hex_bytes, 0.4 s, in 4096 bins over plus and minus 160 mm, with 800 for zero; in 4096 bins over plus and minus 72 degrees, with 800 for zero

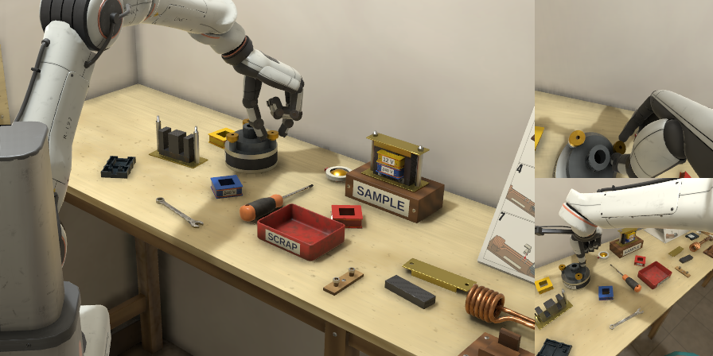R 14 713 1717, 0 100 1, 94 0 33, 10, tips 21 44 177, 22 90 178, 9 61 105, -14 57 94, -30 56 85. Base. Camera 799, 0 43 90, 100 -1 0

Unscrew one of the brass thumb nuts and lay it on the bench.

80080A7F88037FC712FFF80D8567EB8107B17ED8017FF7E88017FD7DF80C7FA7EB800800800
